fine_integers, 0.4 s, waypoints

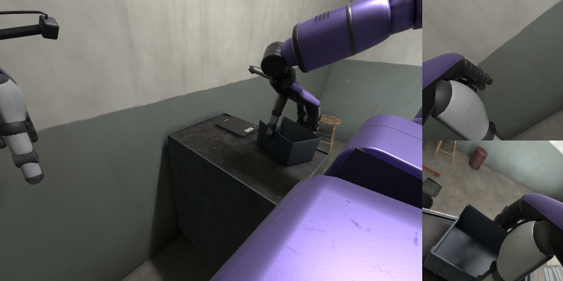R 419 -826 117, 0 1 -100, -41 -91 -1, 149, tips 27 -6 219, 37 168 220, 7 168 219, -22 168 213, -48 166 187. L 664 -3 255, 0 0 -100, -100 0 0, 168, tips 26 19 216, 37 -182 218, 7 -183 219, -22 -184 213, -49 -181 180. Camera 126 -63 497, 61 -60 -51, -69 -72 1
41924,-82614,11673,-30621,6521,95,14852,2684,-643,21937,3688,16829,22017,695,16829,21926,-2169,16823,21279,-4823,16618,18728,66390,-318,25505,22211,-22198,-44,16800,2644,1854,21620,3681,-18245,21828,700,-18301,21923,-2188,-18391,21277,-4902,-18084,17996

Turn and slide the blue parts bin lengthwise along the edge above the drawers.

42270,-85000,11822,-31315,2312,-6,13308,2485,160,22037,3685,16337,22107,700,16513,21996,-2172,16606,21296,-4818,16630,18698,66344,-324,25538,22235,-22208,-5,16800,2644,1854,21620,3681,-18244,21828,699,-18301,21923,-2188,-18391,21277,-4902,-18084,17996
